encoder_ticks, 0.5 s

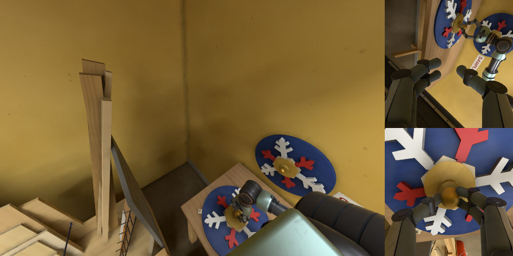R joints -36 38 119 31 -79 -163, 242 -358 924, 0 0 -100, -100 -2 0, 20, tips 0 -19 145, 12 19 146, -12 19 147. L joints -49 -1 141 -123 94 -69, 154 35 1089, -4 -85 -53, 34 -51 79, 25, tips 0 21 145, 12 -20 147, -12 -20 147. Torso joints 917. Base. Head -26 39. Camera 127 -39 1690, 70 -34 -63, -44 -90 0
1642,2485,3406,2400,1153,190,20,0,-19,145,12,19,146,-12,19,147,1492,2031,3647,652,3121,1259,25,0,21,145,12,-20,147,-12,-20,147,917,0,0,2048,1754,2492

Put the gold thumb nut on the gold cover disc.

1644,2478,3401,2396,1154,185,5,0,-6,141,12,9,143,-12,7,143,1492,2031,3647,652,3120,1259,25,0,21,146,12,-21,147,-12,-21,147,917,0,0,2048,1756,2492
